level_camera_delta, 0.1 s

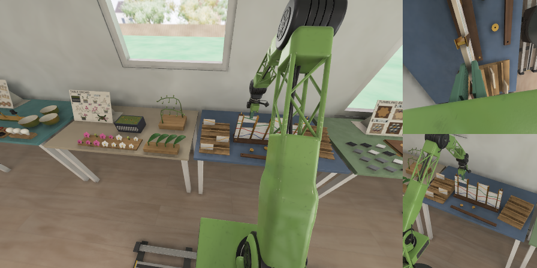R 369 612 803, 7 100 -1, -12 0 -99, 10. Base. Camera 1588, 0 70 72, 100 0 0

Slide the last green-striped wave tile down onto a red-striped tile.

R500538500500500500497
